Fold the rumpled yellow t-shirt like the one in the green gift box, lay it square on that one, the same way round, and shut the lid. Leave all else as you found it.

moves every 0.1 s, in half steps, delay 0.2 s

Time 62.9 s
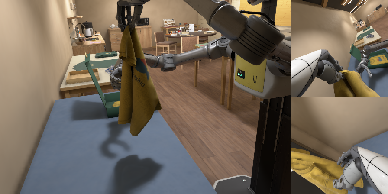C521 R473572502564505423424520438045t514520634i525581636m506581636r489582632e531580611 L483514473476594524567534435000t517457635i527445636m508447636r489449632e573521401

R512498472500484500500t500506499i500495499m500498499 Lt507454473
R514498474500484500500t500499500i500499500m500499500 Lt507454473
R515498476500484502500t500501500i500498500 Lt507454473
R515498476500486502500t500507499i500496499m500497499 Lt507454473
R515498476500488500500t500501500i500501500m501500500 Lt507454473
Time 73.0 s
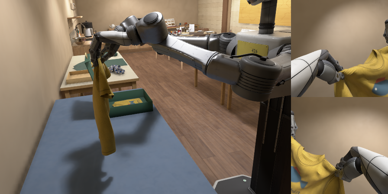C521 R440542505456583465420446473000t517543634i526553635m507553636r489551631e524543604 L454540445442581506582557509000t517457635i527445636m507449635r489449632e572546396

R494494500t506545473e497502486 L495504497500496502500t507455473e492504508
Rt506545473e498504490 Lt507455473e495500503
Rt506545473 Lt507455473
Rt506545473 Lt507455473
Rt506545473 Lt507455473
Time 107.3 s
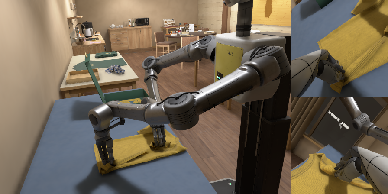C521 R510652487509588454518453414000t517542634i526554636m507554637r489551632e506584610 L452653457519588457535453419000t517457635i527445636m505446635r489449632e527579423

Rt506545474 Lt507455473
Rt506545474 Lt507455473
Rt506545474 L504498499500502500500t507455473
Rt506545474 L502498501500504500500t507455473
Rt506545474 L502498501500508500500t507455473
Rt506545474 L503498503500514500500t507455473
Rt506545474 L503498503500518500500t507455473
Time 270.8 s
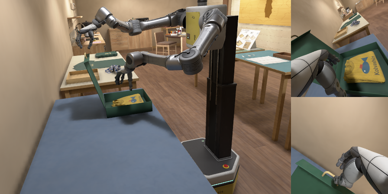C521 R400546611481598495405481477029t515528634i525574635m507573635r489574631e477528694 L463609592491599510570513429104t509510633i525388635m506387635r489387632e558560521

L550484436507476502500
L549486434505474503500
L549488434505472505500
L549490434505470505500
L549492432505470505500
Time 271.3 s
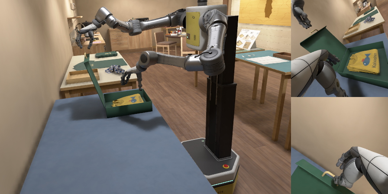C521 R400546611481598495405481477029t515528634i525574635m507573635r489574631e477528694 L476604574485598513584519449104t509510633i525388635m506387635r489387632e581560511

L549492432503470505500
L544494435503472503500
L537498443503476503500
L530500455503482503500
L521500470502486501500
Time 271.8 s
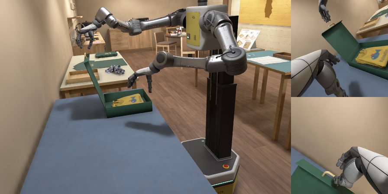C521 R401546611481598495405481477029t515528634i525574635m507573635r489574631e477528694 L489603555477597512594525476104t509510633i525388635m506387635r489387632e604560508

L512498483500490500500
hold
L502498501
hold
hold
hold
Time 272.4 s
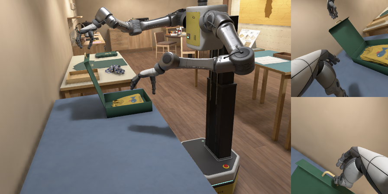C521 R400546611481598495405481477029t515528634i525574635m507573635r489574631e477529694 L491603551476596511595526481104t509510633i525388635m506387635r489387632e609560509

hold
L501498506
hold
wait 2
R503502503
R501508504
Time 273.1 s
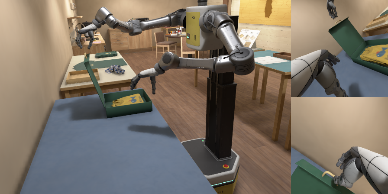C521 R400546611481598495405481477029t515528634i525574635m507573635r489574631e477529694 L491603551476596511595526481104t509510633i525388635m506387635r489387632e609560509

R500514502
R499518502
R499522502
R499524502
R499522504
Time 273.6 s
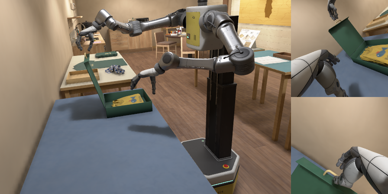C521 R400551611481598495405481477029t515528634i525574635m507573635r489574631e477531694 L491603551476596511595526481104t509510633i525388635m506387635r489387632e609560509

R499518504
R500514502
R500510502
R501506504
hold
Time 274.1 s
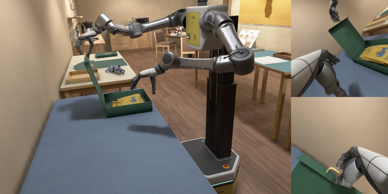C521 R399556611481598495405481477029t515528634i525574635m507573635r489574631e478534694 L491603551476596511595526481104t509510633i525388635m506387635r489387632e609560509

R503500503
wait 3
Rt501503500i500497500m500497500r500497500
R503498503500498500500t501505500i500496500m500495500r500495500
Rr500495500
Rt501504500i500496500m500495500r500495500
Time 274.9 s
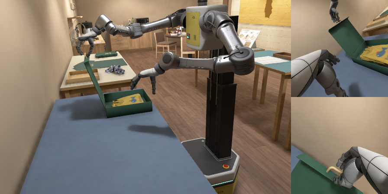C521 R399557611481598495405481477025t515530634i525572635m507571635r489572631e478534694 L491603551476596511595526481104t509510633i525388635m506387635r489387632e609560509

Rt501503500i500496500m500495500r500495500
Rt500503500i500496500m500495500r500495500
Rt501503500i500496500m500495500r500495500
Rt501503500i500496500m500495500r500495500
Rt501503500i500496500m500495500r500495500
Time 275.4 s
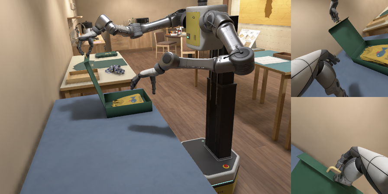C521 R399557611481598495405481476014t516535634i525566635m507564635r489565631e478534694 L491603551476596511595526481104t509510633i525388635m506387635r489387632e609560509

Rt501503500i500496500m500495500r500495500
Rt501503500i500496500m500495500r500495500
Rt500499500i500495500m500500499r500496500
Ri500495500m500501499r500500499
Ri500495500r500501499
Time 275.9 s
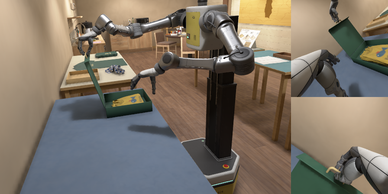C521 R399557611481598495405481476005t516537634i525560635m507558636r489558632e478534694 L491603551476596511595526481104t509510633i525388635m506387635r489387632e609560509

Rt501508498i499498499m500497500r500499499
Rt502515496i498496497m500495499r500499500
Rt502520494i498493496m499493498
Rt502517494r500498499
Rt501516495r500497499
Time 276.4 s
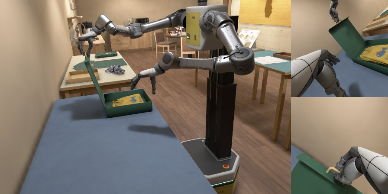C521 R399557611481598496405481476002t517540634i525558635m506558635r489559631e478534694 L491603551476596511595526481104t509510633i525388635m506387635r489387632e609560509

Rt501515495i498492497
R503494503t501516495
Rt501516494
R501494504t501516494
Rt501516494r500497499
R503494503t501516494
Rt501516494
R507494504t501516494
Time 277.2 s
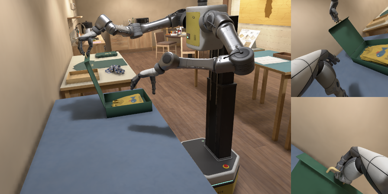C521 R399557611481598496405481476002t517539634i524558635m506557635r489558631e478534694 L491603551476596511595526481104t509510633i525388635m506387635r489387632e609560509

R516492506498502500500t500516494i499493497
R527490510497502505500t500516494
R538488513498502507500t500516494
R551488514498500507500t500516494e499512529
R560488516498500509500t500516494
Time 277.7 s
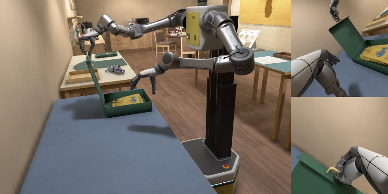C521 R404556612478597494405477477002t517539634i524557635m506557635r488558631e478537698 L491603551476596511595526481104t509510633i525388635m506387635r489387632e609560509

R565490519497500511500t500516494
R569494520497502511500t500516495
R571496519497502511500t500516495
R573500519497500511500t500516495i499494498
R570504517499500511500t499517494e508526525
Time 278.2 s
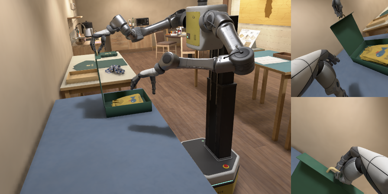C521 R422554617467594491409465479002t517538634i524557635m506557635r489557631e479544709 L491603551476596511595526481104t509510633i525388635m506387635r489387632e609560509

R568506516499500511500t499517494m500495497e507522521
R562506516499500511500t499517494e508522516
R553508516498500509500t499517494e509524512
R542506512498500507500t499517494r500497499e506516509
R533508510499500504500t499517494
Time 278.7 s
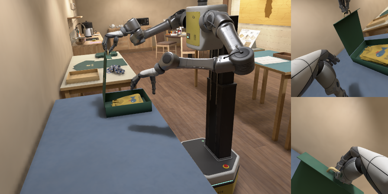C521 R436556620457590489413456479002t517538634i524557635m506557635r489557631e482551715 L491603551476596511595526481104t509510633i525388635m506387635r489387632e609560509

R522502507t499517494
Rt499517494
Rt499517494
R505496503t499517494i500495498
Rt498517494
R509500504498502500500t498517494
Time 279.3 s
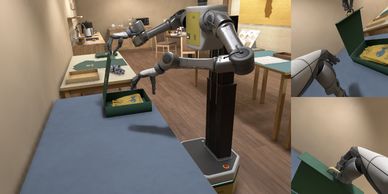C521 R441557621456589489414454479002t517538634i525557635m506557635r488557631e482553716 L491603551476596511595526481104t509510633i525388635m506387635r489387632e609560509

R516504506497502503500t498517494
R527508510497500505500t498517494
R538510513498500507500t498517494
R547514515498500509500t498517494
R555520515497500511500t498517494m500495498e513526509
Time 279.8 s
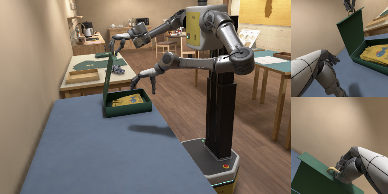C521 R446559622452587488415451480002t517538634i525557635m506557635r488557631e484557717 L491603551476596511595526481104t509510633i525388635m506387635r489387632e609560509

R560524516497502511500t498517494e515528509
R562528517497502511500t498517494e518532506
R562532517497500511500t498517494i499496498e520536507
R560536516497500511500t498517494e522538507
R558538517497500511500t498517494e522538507
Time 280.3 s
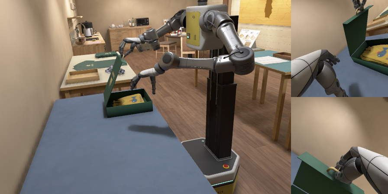C521 R461567626443581486421441482002t517538634i525557635m507557635r488557631e488565720 L491603551476596511595526481104t509510633i525388635m506387635r489387632e609560509

R556540517497500511500t498517494e524536506
R555544515497502511500t498517494e532548506
R553546514497502511500t498517494i499496499r500497498e551568508
R551548514497500513500t497517494e569582514
R549550515497500513500t497517494e577580520
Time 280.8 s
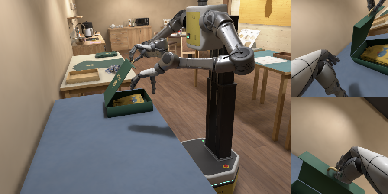C521 R476578629434573483429432484002t517539634i525557634m507556635r488557631e498579722 L491603551476596511595526481104t509510633i525388635m506387635r489387632e609560509

R547552513497500511500t497516494r500497499e582576523
R542554512497500511500t497516494r500498499e580564523
R542558512495502514500t497516495
R540558511495500514500t497515495r501497499
R535560510497500511500t497515495
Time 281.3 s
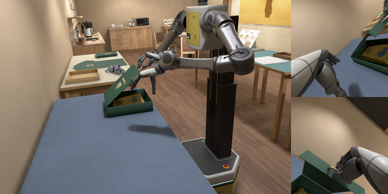C521 R489594632424562482439422486001t517540634i525557635m507557635r488558631e518597727 L491603551476596511595526481104t509510633i525388635m506387635r489387632e609560509

R532560511497500511500t497515495e526514512
R529558509497500511500t497515495m500495498e521510509
R525556508496500509500t496515495r500496498e520512505
R522556507496500509500t496515495e521512501
R520554507498500509500t496515495i499496499e520512499
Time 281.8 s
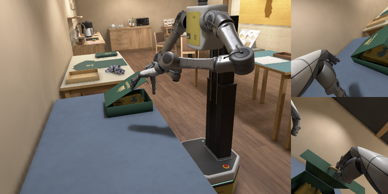C521 R496608634418554480447416488000t517540634i525556635m507556635r489558631e526601731 L491603551476596511595526481104t509510633i525388635m506387635r489387632e609560509

R516552506498500509500t496515495e517510496
R514550505496500509500t496515494m499495497r500497499
R512546505496500507500t496515494
R509542504498502507500t496514494
R509538504498502507500t496514495r500496498
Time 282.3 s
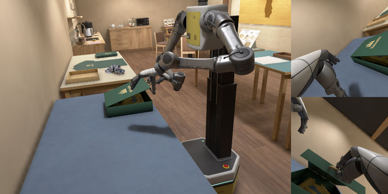C521 R500623635413545479456411490000t517541633i524556635m506556635r489558631e531604730 L491603551476596511595526481104t509510633i525388635m506387635r489387632e609560509

R507536504497500505500t495513495
R507532502499500504500t495513496m500495498
R505528503499500504500t495513496
R505524503499500504500t495513496e501502487
R503522503499500504500t495513495
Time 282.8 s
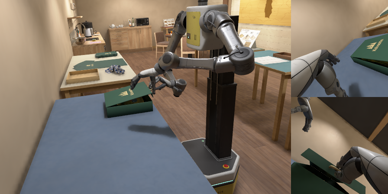C521 R501631635411540479461408491000t517542633i524556635m507555635r489558630e535607727 L491603551476596511595526481104t509510633i525388635m506387635r489387632e609560509

R502518501499500502500t495513495
R502514501499500502500t495513495i500496498
R503510503t494513495
Rt494513496m499495498
Rt494513496i499497499
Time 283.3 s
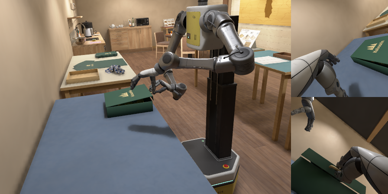C521 R502637635410537478464407491000t517542633i525556635m507555635r489558630e536607725 L491603551476596511595526481104t509510633i525388635m506387635r489387632e609560509

Rt494513496
Rt494513495
R500500502t494513495i499496499m500495497
R500504502t494513495
R502508501t494513495
R502508501t494513495
R500510502t494513495
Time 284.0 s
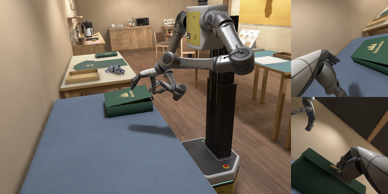C521 R502638635410537478464407491000t517542633i525556635m507554635r489558630e537608725 L491603551476596511595526481104t509510633i525388635m506387635r489387632e609560509

R500510502t494513495
R502510501t494513495
R502510501t494512496
R502508501t494512496i499496498
R502508501t494512496
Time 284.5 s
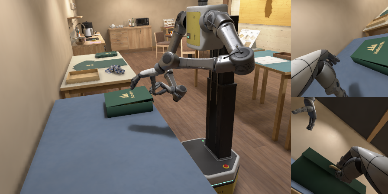C521 R502641635410537478464407491000t517543633i525556635m507554634r489558630e538608724 L491603551476596511595526481104t509510633i525388635m506387635r489387632e609560509

R502508501t494513495
R502506501t494513495
R502504501t494513495
R503504503t494512496
R501506504t494512496
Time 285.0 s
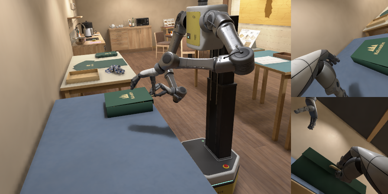C521 R502643635410537478464407491000t517543633i524556635m507554634r489558630e539609723 L491603551476596511595526481104t509510633i525388635m506387635r489387632e609560509

R500506502t494512496
R502504501t494512496
R503502503t494512495
R503502503t494512495
R502504501t494512495
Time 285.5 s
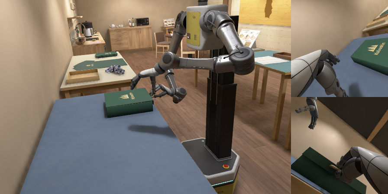C521 R502645635410537478464407491000t517543634i524556635m507554634r489558630e539609722 L491603551476596511595526481104t509510633i525388635m506387635r489387632e609560509

R502504501t494512496
R503504503t494511496i499495498
R502498501t494510496r500495498
R502496501t493509497i499494498
Rt494510496
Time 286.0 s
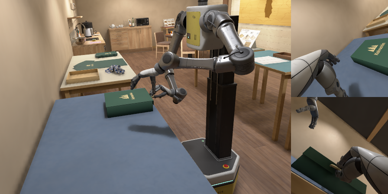C521 R502645635410537478464407491000t518544633i524556635m507554634r489559630e540609722 L491603551476596511595526481104t509510633i525388635m506387635r489387632e609560509

Rt494510496
Rt494511496
Rt494511496
Rt494511496
Rt494511496
Rt494511496
Rt494511496
Rt494511496
Rt497505498i500497499m500498499r500498499
Rt500501500i500499500m500499500r500499500
R503498503t500499500i500501500m500501500r500501500
hold
Rt500499500i500501500m500501500r500501500
Rt500499500i500502500m500502500r500501500
Rt499495500i500506500m500506500r500505500
Rt498490500i500510500m500514500r500509500
Rt498487500i500513500m500515500r500511500
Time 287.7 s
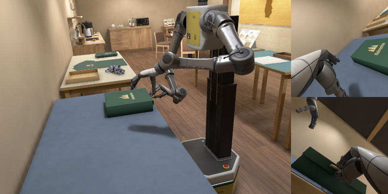C521 R502645635410537478464407492001t517541633i525559635m507557634r489561631e540609722 L491603551476596511595526481104t509510633i525388635m506387635r489387632e609560509

Rt498486501i500513501m500515501r500512501
Rt498487501i500513501m500512501r500512501
Rt498487500i500513500m500512500r500512500
Rt498488500i500517500m500512500r500512500
Rt498490500i500518499m500511500r500510500
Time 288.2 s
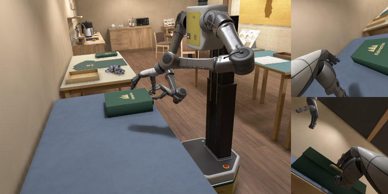C521 R502645635410537478464407492039t514521634i525576635m507578635r489579632e540609722 L491603551476596511595526481104t509510633i525388635m506387635r489387632e609560509

Rt499494500i500516499
Rt500498500i500512499m500503500
Ri500507500
Rt500501500i500503500
Ri500501501
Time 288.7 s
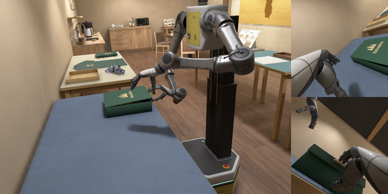C521 R502645635410537478464407492063t512512634i525595634m507589635r489589632e540609722 L491603551476596511595526481104t509510633i525388635m506387635r489387632e609560509

R500496502i501499501
Ri501498501
R499496502i501498501
R500498502i500497500
Ri499496500
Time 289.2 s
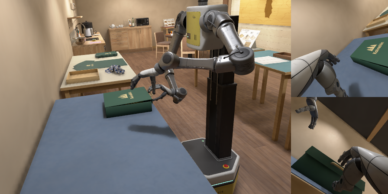C521 R502645635410537478464407492062t512513634i525593636m507589635r489589632e540609722 L491603551476596511595526481104t509510633i525388635m506387635r489387632e609560509

R505498503
R507498504i500498500
R512498505
R518496506i500499500
R523496509
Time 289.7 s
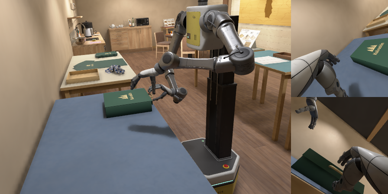C521 R503645635410537478464407492060t512513634i525589636m507589635r489589632e540609723 L491603551476596511595526481104t509510633i525388635m506387635r489387632e609560509

R528494512e528508514
R533490517e534508520
R534486520e522504521
R532480527e517502529
R527474534e525500541
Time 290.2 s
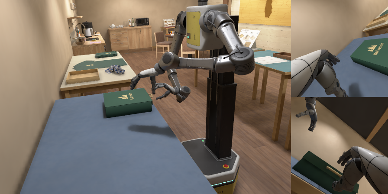C521 R511643639410537478464407492059t512513634i525589636m507589635r489589632e546611727 L491603551476596511595526481104t509510633i525388635m506387635r489387632e609560509

R521466542e521494550
R516460548
R509456551
R503454553
R498456550
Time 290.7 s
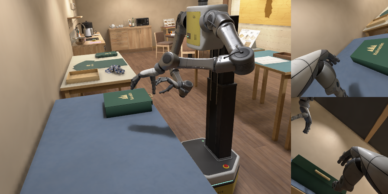C521 R516632651410538478463407491059t512513634i525589636m507589635r489589632e549608741 L491603551476596511595526481104t509510633i525388635m506387635r489387632e609560509

R494462543
R494470534
R496480526
R500488515
R500494506
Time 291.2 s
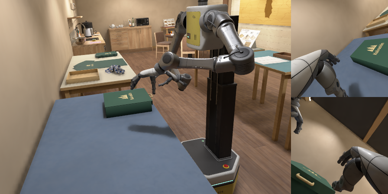C521 R514624660410538478463407491059t512513634i525589636m507589635r489589632e547603753 L491603551476596511595526481104t509510633i525388635m506387635r489387632e609560509

hold
hold
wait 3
R500502502
hold
hold
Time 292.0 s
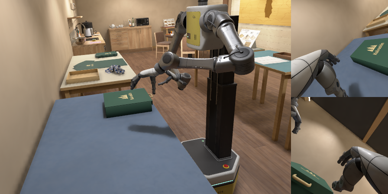C521 R514624660410537478464407492059t512513634i525589636m507589635r489589632e547603753 L491603551476596511595526481104t509510633i525388635m506387635r489387632e609560509

R502500501
hold
hold
hold
hold
